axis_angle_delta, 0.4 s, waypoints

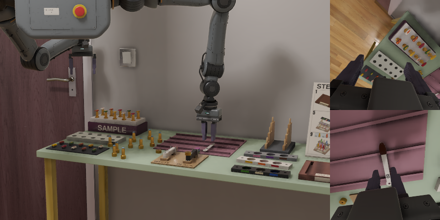R 124 -562 52, 0 0 -100, -50 -87 0, 27. L 533 -45 283, 0 0 -100, 0 -100 0, 94. Base. Camera -1977 -113 582, 97 -12 -19, -13 -99 0

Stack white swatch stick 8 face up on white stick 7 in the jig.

right position: 0.1 -0.3 -1.1; rotation: 0.92 0.35 -0.18 0.2
left position: 0.0 0.1 0.0
base: 0.0 0.0 0.0
